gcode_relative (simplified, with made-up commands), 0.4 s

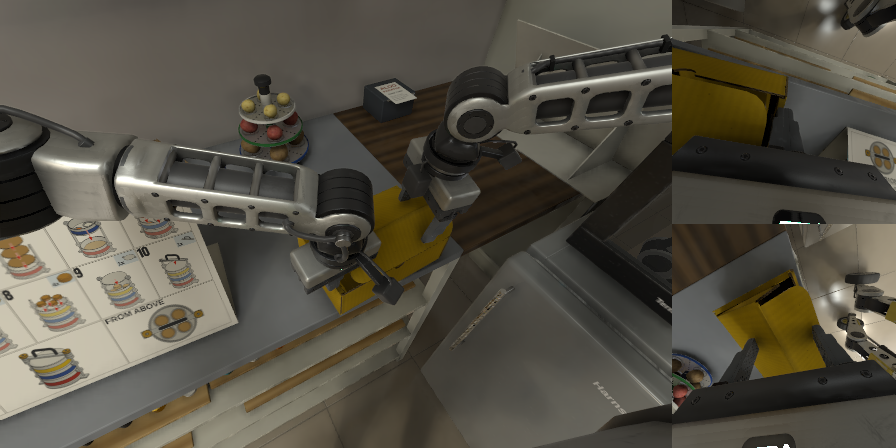R 418 -204 144, 14 5 -99, -98 -15 -15, 76. L 351 -48 87, 15 4 -99, -36 93 -1, 0. Base. Head -10 50. Camera 114 -13 516, 63 -11 -77, -17 -98 0

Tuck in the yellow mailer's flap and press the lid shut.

T1 G91 G1 X5.3 Y1.5 Z-6.2 A4.2 B-9.9 C-0.8 S61.4
